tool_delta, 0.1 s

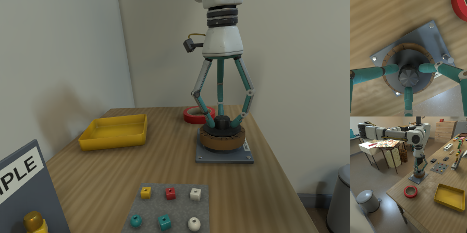R 95 197 449, 1 100 0, 92 -1 39, 41, tips 0 -27 199, 23 14 200, -23 13 199. Base. Camera 270, -3 37 93, 100 8 0

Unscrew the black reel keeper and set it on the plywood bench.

R500500500500500503501t500501500i500500500m500500500 B500500500
